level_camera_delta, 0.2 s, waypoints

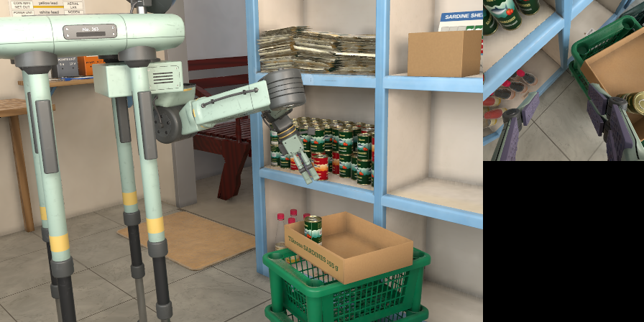R 208 443 1663, 46 88 -3, -9 1 -100, 70. Base. Camera 984, -1 23 97, 100 5 0

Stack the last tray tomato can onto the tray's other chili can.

R490520430499559499501 B500501500
